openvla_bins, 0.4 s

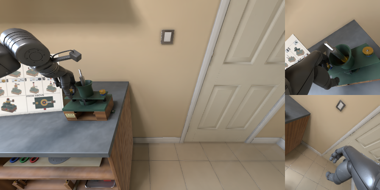R 320 -45 190, 0 85 52, -1 -52 85, 36, tips 15 21 124, 23 72 125, 6 72 126, -10 40 66, -21 39 60. L -310 -9 460, 0 86 52, 25 50 -83, 23, tips 15 -20 124, 15 -73 125, 6 -44 74, -10 -40 66, -21 -39 60. Base. Head 0 17. Camera 365, 0 -85 -52

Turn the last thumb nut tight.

127 128 128 128 128 128 94 128 128 128 128 128 128 128 128 128 128 128 128 128 128 128 98 126 132 128 128 128 63 128 128 128 127 126 128 128 128 128 128 128 128 128 128 128 128 128 128 128 128
